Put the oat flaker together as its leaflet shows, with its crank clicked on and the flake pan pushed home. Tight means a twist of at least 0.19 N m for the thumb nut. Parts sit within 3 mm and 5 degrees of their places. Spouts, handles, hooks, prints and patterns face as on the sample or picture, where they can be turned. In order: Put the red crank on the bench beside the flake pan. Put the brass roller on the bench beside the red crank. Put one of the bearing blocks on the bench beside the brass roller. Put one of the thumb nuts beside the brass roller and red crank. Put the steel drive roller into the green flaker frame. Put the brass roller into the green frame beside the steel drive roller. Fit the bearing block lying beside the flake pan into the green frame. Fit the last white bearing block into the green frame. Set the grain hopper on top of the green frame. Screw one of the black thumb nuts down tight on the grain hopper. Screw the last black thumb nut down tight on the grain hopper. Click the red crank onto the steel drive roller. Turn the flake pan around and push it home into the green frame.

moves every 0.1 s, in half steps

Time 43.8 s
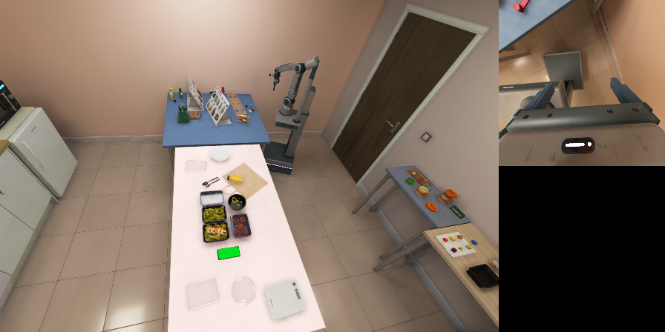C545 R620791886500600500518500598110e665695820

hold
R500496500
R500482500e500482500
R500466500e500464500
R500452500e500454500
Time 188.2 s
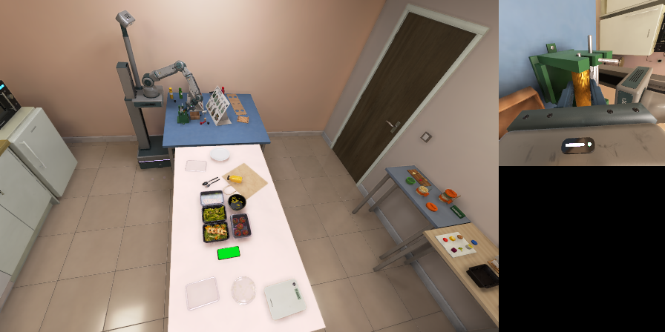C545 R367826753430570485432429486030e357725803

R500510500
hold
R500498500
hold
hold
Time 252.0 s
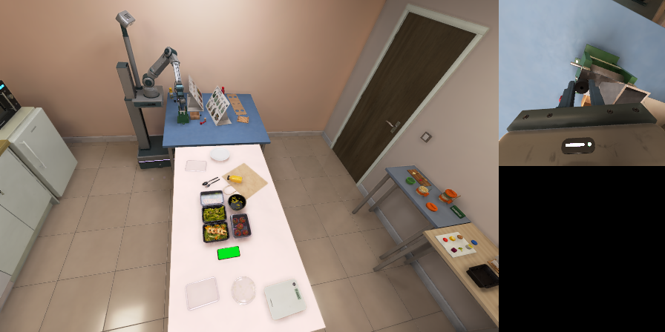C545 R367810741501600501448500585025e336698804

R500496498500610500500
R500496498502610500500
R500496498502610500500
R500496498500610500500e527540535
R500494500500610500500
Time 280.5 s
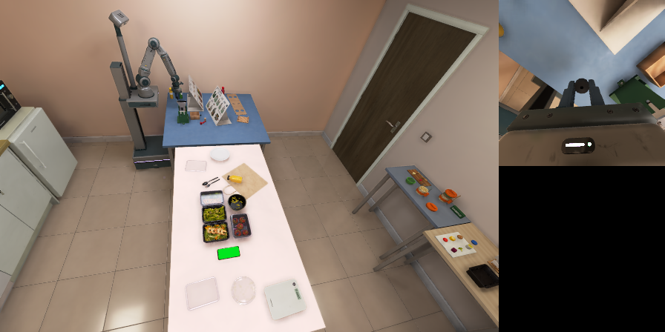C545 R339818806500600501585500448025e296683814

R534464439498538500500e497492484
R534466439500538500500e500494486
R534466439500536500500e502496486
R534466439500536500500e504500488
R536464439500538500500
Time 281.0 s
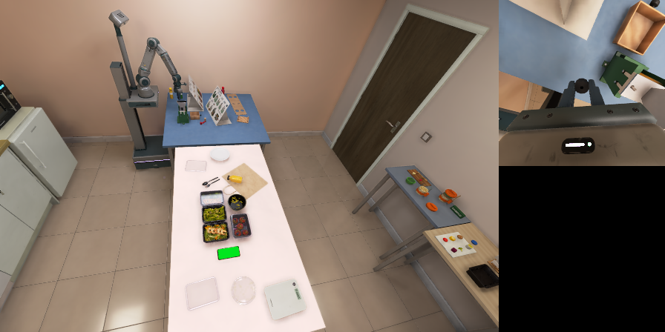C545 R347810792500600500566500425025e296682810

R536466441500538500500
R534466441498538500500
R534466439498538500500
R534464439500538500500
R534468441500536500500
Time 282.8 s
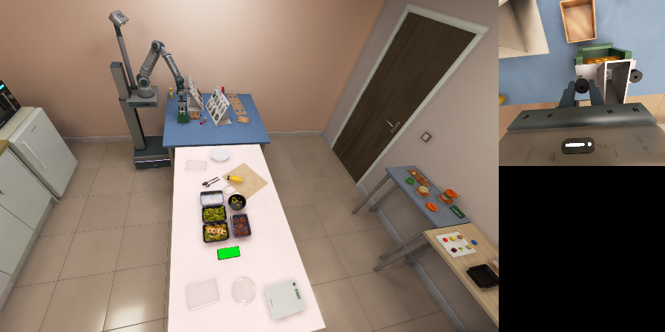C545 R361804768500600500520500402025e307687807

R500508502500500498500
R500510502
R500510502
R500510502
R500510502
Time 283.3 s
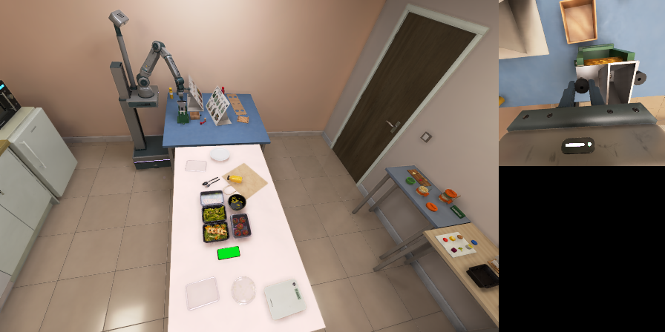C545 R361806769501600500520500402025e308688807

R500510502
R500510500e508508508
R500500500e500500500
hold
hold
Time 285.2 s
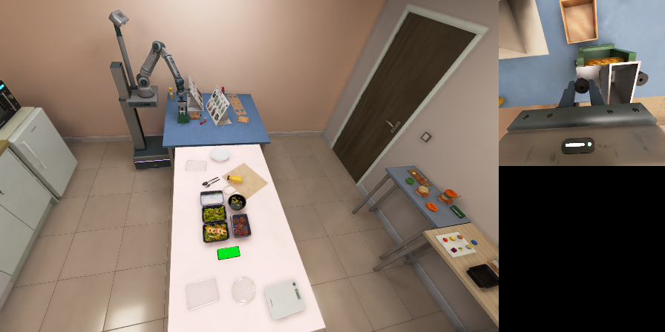C545 R361807769501600500520500402025e308688807

R500488502
R500484500
R500486498
R502490498
hold
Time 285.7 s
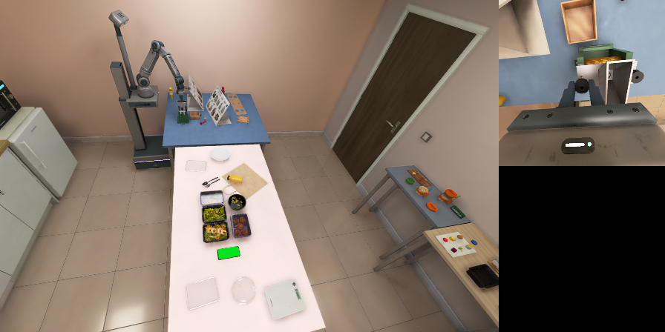C545 R361804769501600500520500402025e306687807

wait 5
R498502500
R498506500
R498510500
R498512500
R498514500
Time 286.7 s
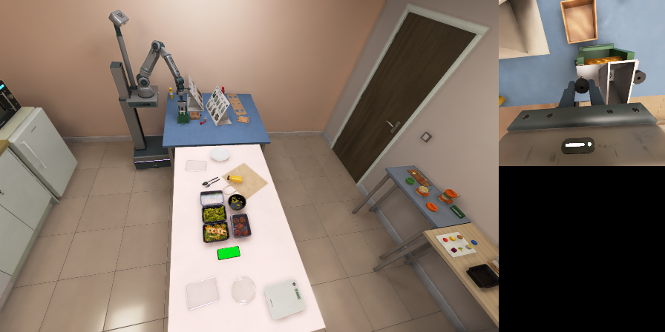C545 R361805769501600500520500402025e307687807

R500512500
R500512500
R500512500
R500512500
R500512500
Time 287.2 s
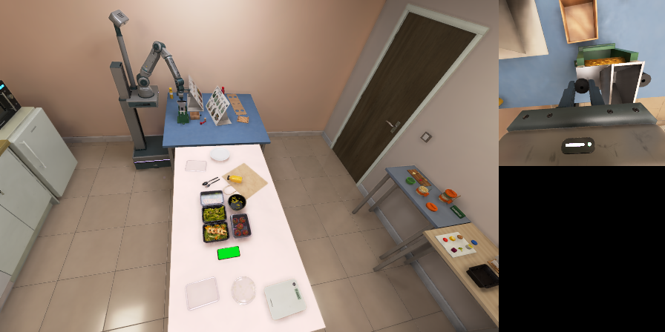C545 R361808769501600500520500402025e309688806

R500512500
R500500500
hold
hold
hold
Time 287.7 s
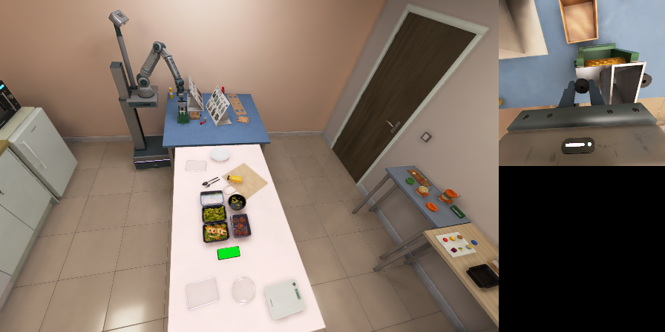C545 R361809769501600500520500402025e310689806

hold
hold
R500500500500542500504
R500500500500584500500
R500500500500608500500
R500500500500610500500e514524548
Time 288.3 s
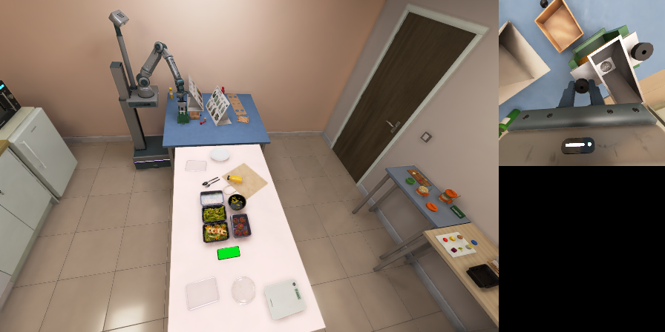C545 R361809769501600501464501407026e311691811

R500498500500608500500
R500498500500608500500
R500498500500608500500
R500498500500610500500e516532548
R500498500500610500500
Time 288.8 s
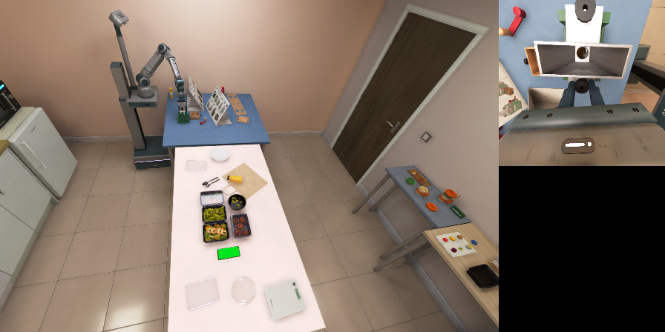C545 R361809769500600500403500477026e315698823

R500498500500610500500
R500498500500608498500e513538544
R500498500500608498500
R500496500500608500500
R500496500500610498500
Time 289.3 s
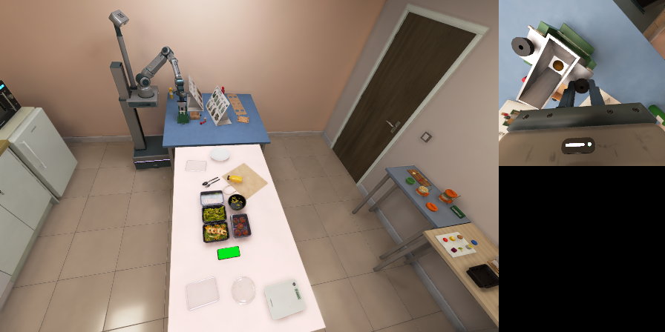C545 R361809769500600501425500567026e319708833

R500496500500610498500e513542538
R500496500500608500500
R500496500500608500500
R500496502500608498500
R500496502500610498500e509542528
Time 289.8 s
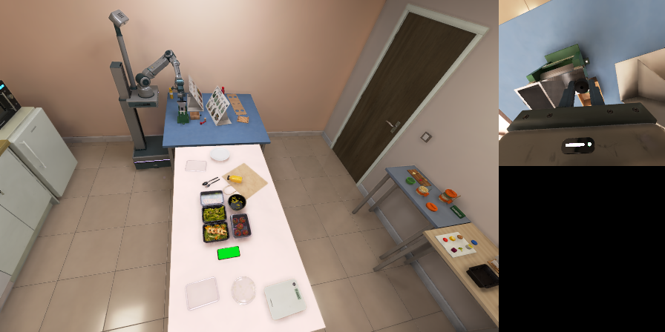C545 R361810769500600500512500599026e322718841

R500496502500602500500
R500496502500566500500
R500496502500526498500
hold
R500496502500500500500
hold
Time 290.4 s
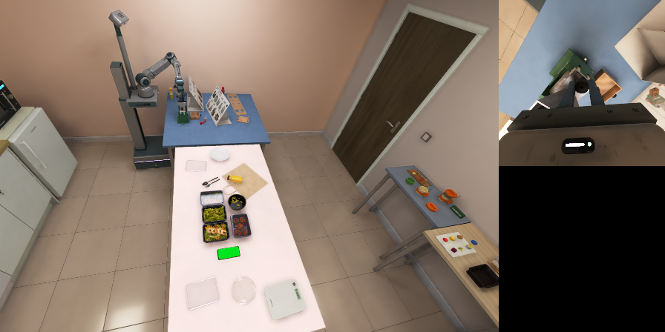C545 R361810769500600500550500587026e324724844

hold
R500500500500500500500
hold
hold
hold
R500500500500500500500
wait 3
R500500500500500500510
R500500500500500500509
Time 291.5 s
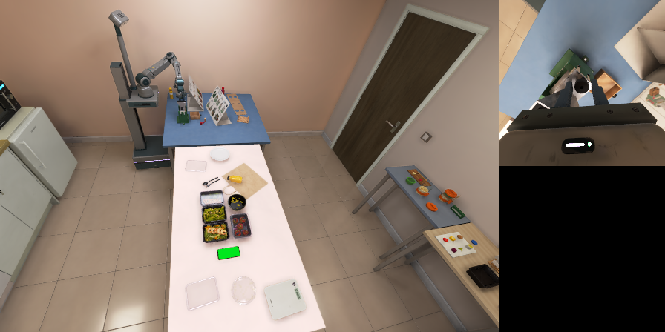C545 R361810769500600500550500586035e324724844

hold
R500498500500470500500
R500496502500426500500
R500496500500396500500e487460480
R498498500500388500500
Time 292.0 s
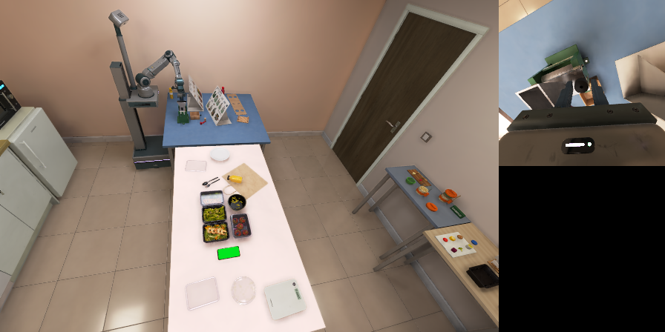C545 R361809769500600500500500600035e322718841

R500500500500386500500e487460474
R500500500500386500500
R498500500500386500500
R500500500500386500500e485458466
R500500498500386500500
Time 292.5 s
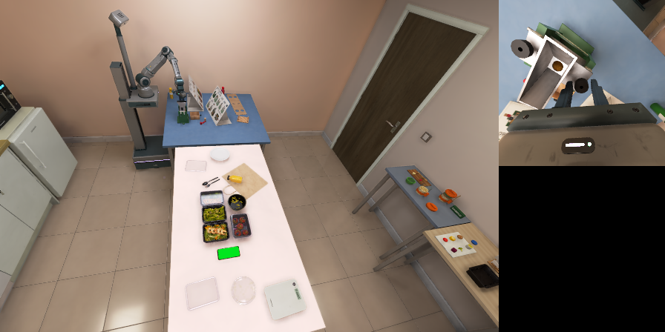C545 R361809769501600501415500553035e319707833

R500500500498386500500
R500500500500386500500e485462460
R498500500500388500500
R500500498500388500500
R500500498500386500500
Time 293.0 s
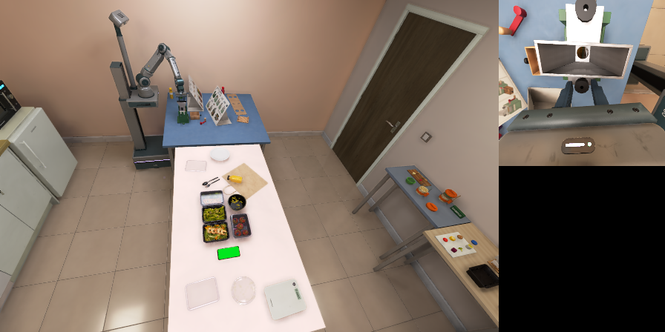C545 R361809769501600501410501457035e315697822

R500500498500386500500e489472458
R500500500500386500500
R500500502498386500500
R500500500500386500500
R500500500500388500500
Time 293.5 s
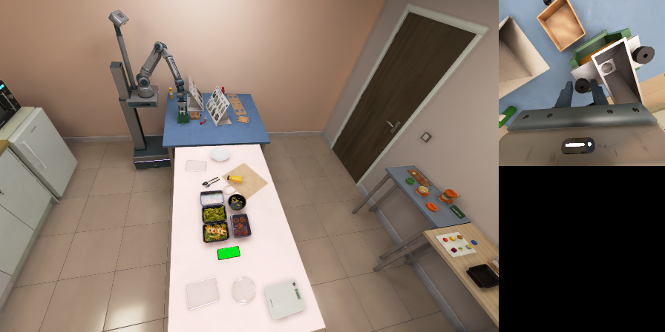C545 R361809769501600501488501401035e311690811

R500500500500388500500e491484462
R498500500500386500500
R500500500500386500500
R500500500500386500500
R500500500500386500500
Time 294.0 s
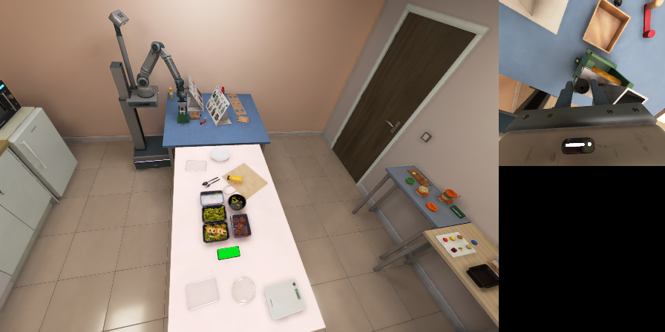C545 R361809769501600501578500437035e308686800

R500500500500388500500e493494470
R500500500500388500500
R500500500500414500500
R500500500500458500500
hold
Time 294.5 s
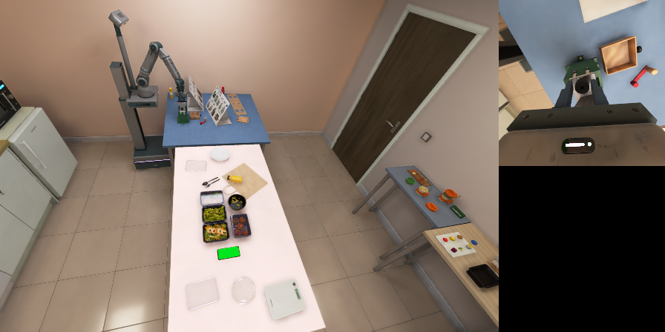C545 R361809769500600501600500501035e307685794

R500500500500500500486
hold
hold
hold
hold
R500500500500528500492
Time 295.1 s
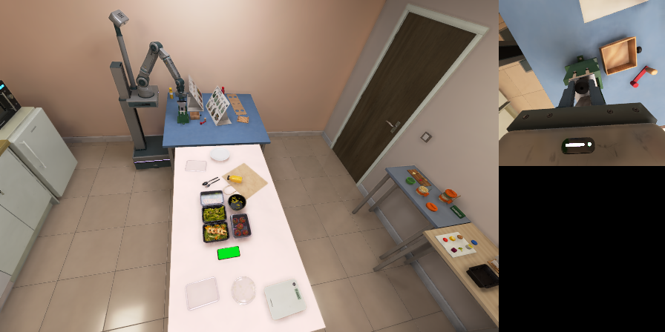C545 R361809769500600501600500501026e307685794

R500500500500572500500
R500500500500604500500
R498500500500616500500e509510540
R498500500500616500500
R498500500498616500500
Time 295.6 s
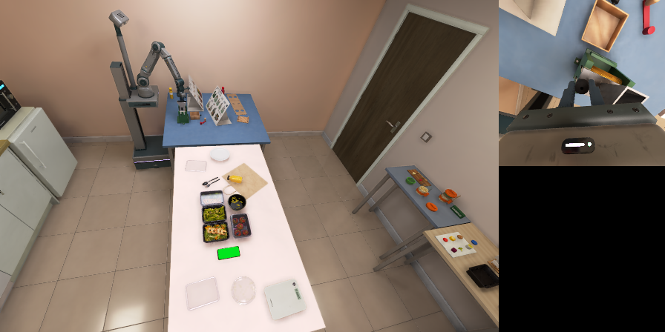C545 R361809769501600501568500426025e309687801

R498500500500616500500
R498498500500616500500e511516544
R498498500500614500500
R498498500500614500500
R498498500500616500500
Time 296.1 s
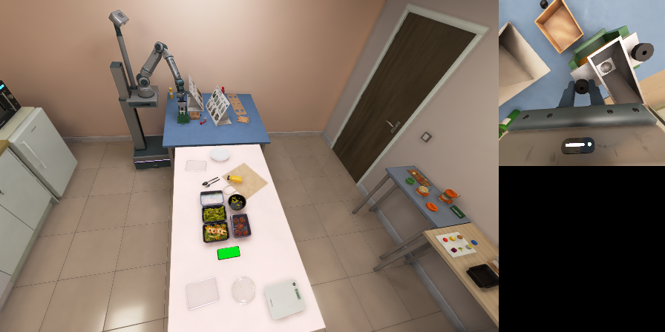C545 R361809769501600501473501404025e311691811

R498498500500616500500e514528552
R498498500500616500500
R498498502500616500500
R498498502500614500500
R498496502500614500500e516538550
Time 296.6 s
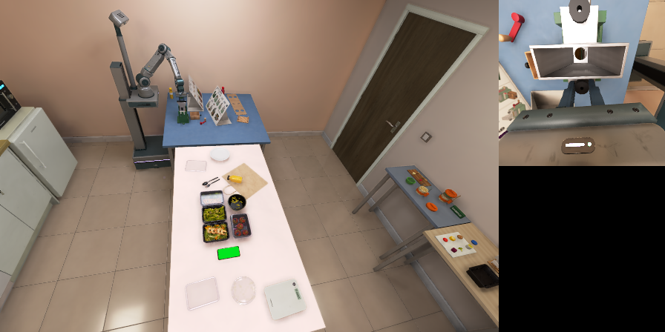C545 R361810769501600500401501483025e315698823

R500496502500616500500
R500496502500616500500
R500496502500616500500
R500496502500614500500e513544542
R500496502500614500500
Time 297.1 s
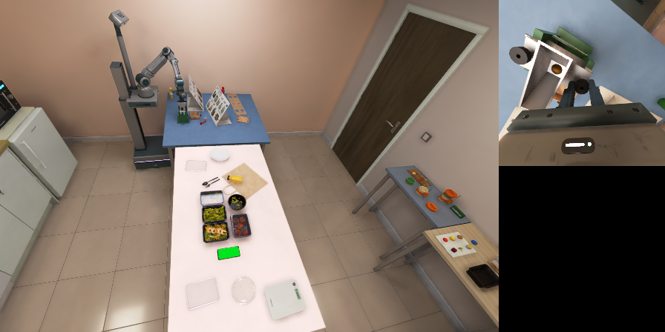C545 R361810769500600500427500568025e319709834

R500496502500616498500
R502496502500616498500e513544534
R502494502500616498500
R502494502500616498500
R502494502500616498500e509542524
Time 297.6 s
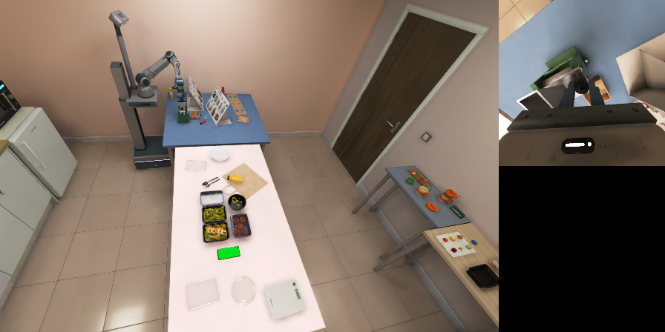C545 R360810769500600500531500595025e323720842

R502494502500614498500
R502494502500614498500
R502494502500588498500e506528514
R502494500500544498500
hold
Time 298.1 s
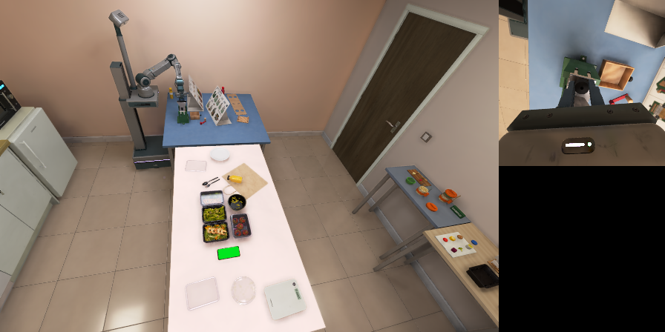C545 R360810769500600501585500553025e325729846

hold
R500500500500500500500
hold
hold
hold
R500500500500500500500
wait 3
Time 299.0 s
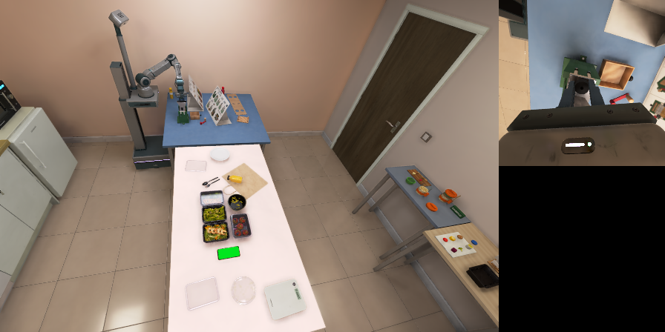C545 R360810769500600501585500552025e325729846

R500500500500500500510
R500500500500500500509
R500500500500498500500
R500498500500464498500
R500496500498420498500e490472492
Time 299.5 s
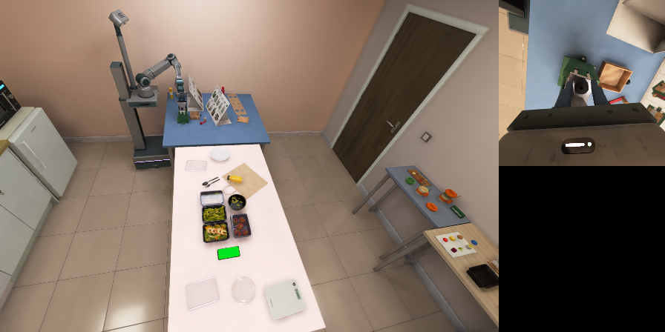C545 R361810769500600501576499565034e325728846

R500494500498392500500
R500498500500384500500e489460480
R500500500500384500500
R500500498500384500500
R500498500498384500500e487458474
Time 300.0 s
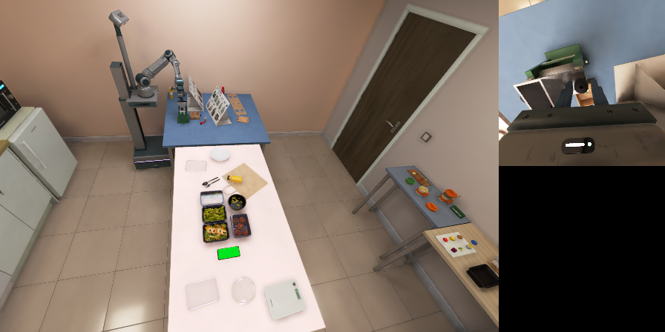C545 R361809769501600501484500599034e322717841

R500500498500384500500
R500500500500384500500
R500500500500384500500e485458466
R500500498498384500500
R500500500498384500500
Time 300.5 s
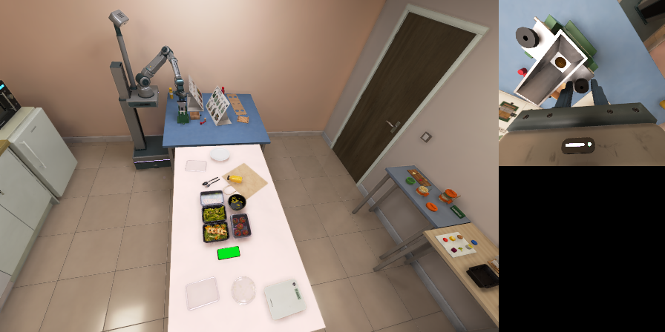C545 R361810769501600500407501538034e318706832

R500500500500384502500e485460458
R498500498500384502500
R500500500500384500500e487464456
R500498500500384500500
R500500500500384500500
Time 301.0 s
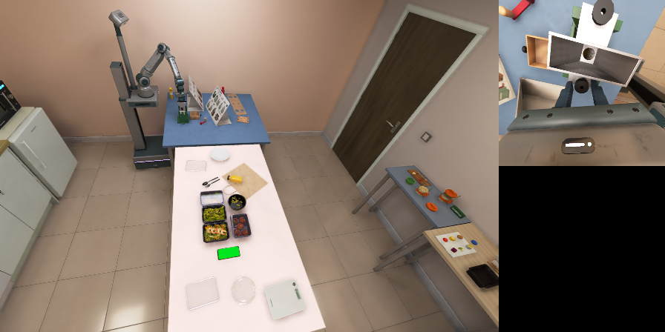C545 R361809769501600500420501440034e314696821

R500500500500384500500e486472454
R500500500500384500500
R498500500500384500500
R500500500500384500500
R500500498500384500500e489484460
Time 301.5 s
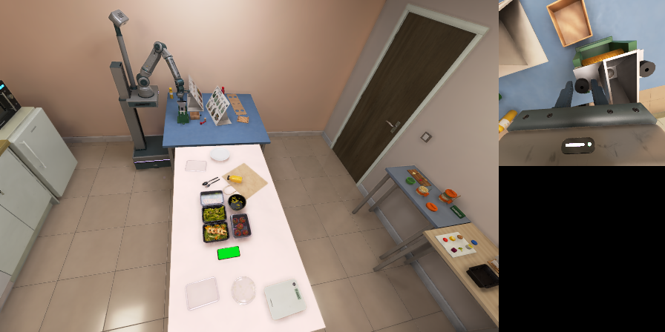C545 R361809769501600501510501401034e311689808

R500500500500384500500
R500500502500384500500
R500500500500384500500
R500500498498384500500
R500500500498384500500e493492470
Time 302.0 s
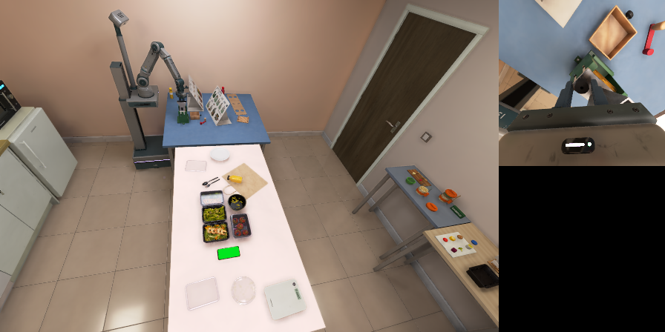C545 R361809769501600500586500449034e308686798

R500500500500386500500
R500500500500418500500
R500500500500462500500
hold
R498500502500500500486
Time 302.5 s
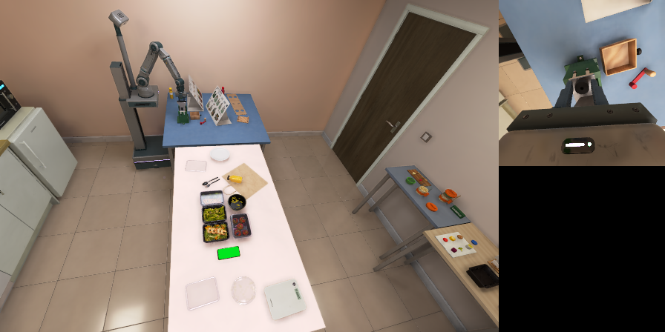C545 R361809769501600500600499504034e307685794

hold
R500500498
hold
hold
R500500498500534500492
R500500498500578500500
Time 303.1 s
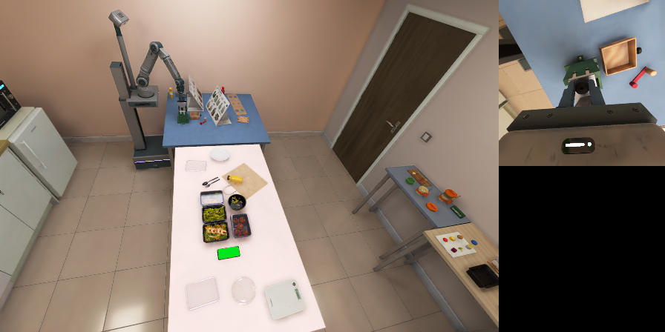C545 R361809769501600500600499496026e307685794

R500500498500608500500e509510536
R498500498500616500500
R498500498500618500500
R498500498500618500500
R498498500500618500500e511514544
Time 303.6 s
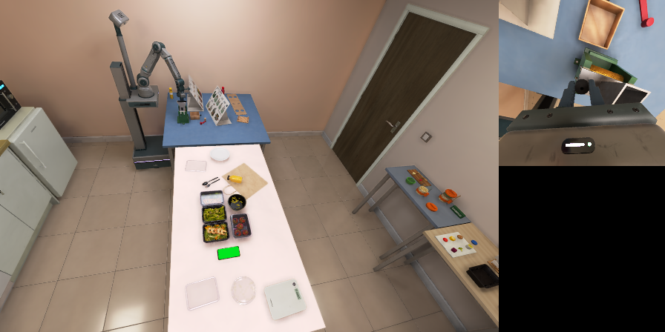C545 R361810769500600500560500420025e309688803

R498498500500618500500
R498498500500618500500
R498498500500618500500e512522548
R498498500500616500500
R498498500500616500500
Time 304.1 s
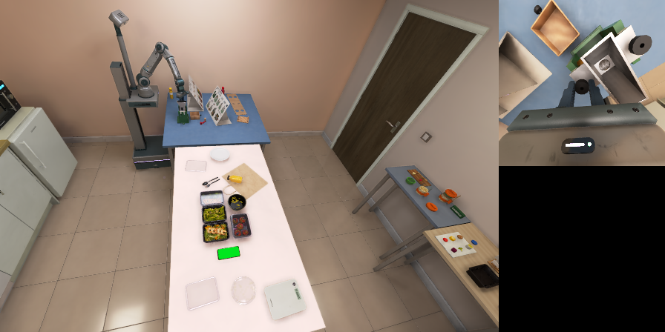C545 R361810769500600501453501412025e313693814

R498498500500618500500e514530552
R498498502500618500500
R498496502500616500500
R498496502500616500500e514536550
R498496502500616500500
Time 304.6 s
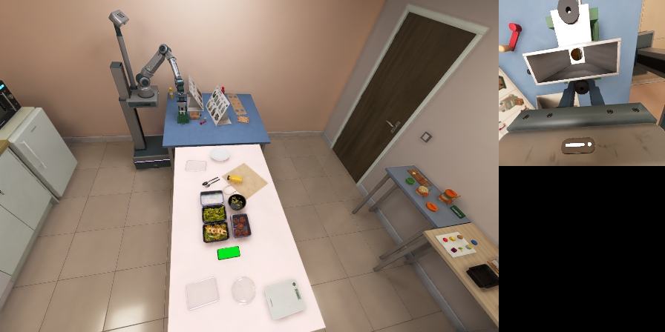C545 R361810769500600501400500496025e317701827

R500496504500616500500
R500496504500616500500e513542544
R500496504500616500500
R502496504500616500500
R502496502500618500500e513546536
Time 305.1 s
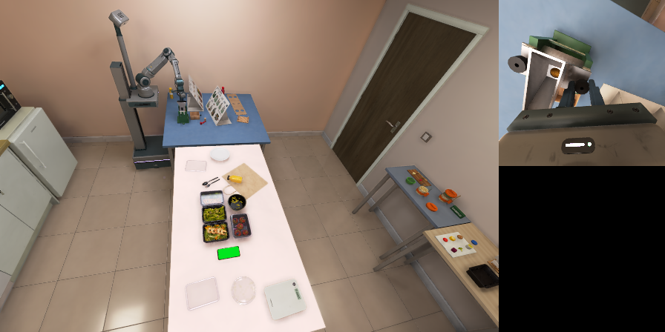C545 R360810769500600501445500583025e321712837

R502494502500618500500
R502494502500616500500
R502494502500616498500e511544528
R502494502500616498500
R502494502500618498500
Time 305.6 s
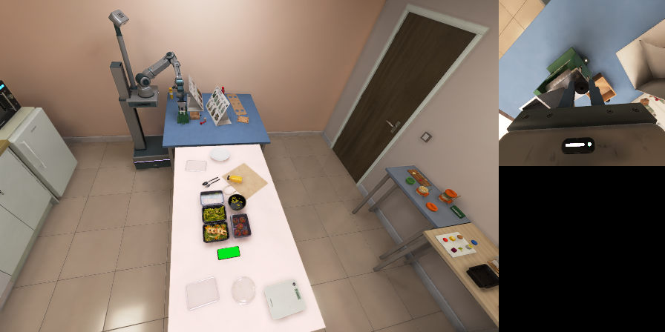C545 R360810769500600500534500594025e324724844

R502494502500616498500e507538518
R502494500500584498500
R502494500500538498500
hold
hold
